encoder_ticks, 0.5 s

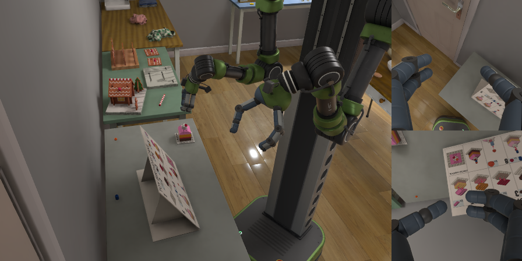R joints 13 -17 128 -44 -105 -76, 358 -368 1089, 31 -16 -94, 55 83 4, 24, tips 0 -21 129, 12 20 131, -12 20 131. L joints 0 20 128 40 -97 102, 612 154 1356, 71 0 -70, 6 -100 7, 71, tips 0 44 145, 12 -44 146, -12 -44 146. Torso joints 835. Base. Camera 1159 520 1843, -57 -57 -59, -71 70 0
2193,1859,3508,1551,857,1185,24,0,-21,129,12,20,131,-12,20,131,2046,2272,3509,2503,949,3214,71,0,44,145,12,-44,146,-12,-44,146,835,0,0,2048

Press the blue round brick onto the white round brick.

2192,1859,3508,1551,856,1185,24,0,-21,129,12,20,131,-12,20,131,2046,2272,3509,2504,949,3214,71,0,44,145,12,-44,146,-12,-43,146,835,99,-69,2111
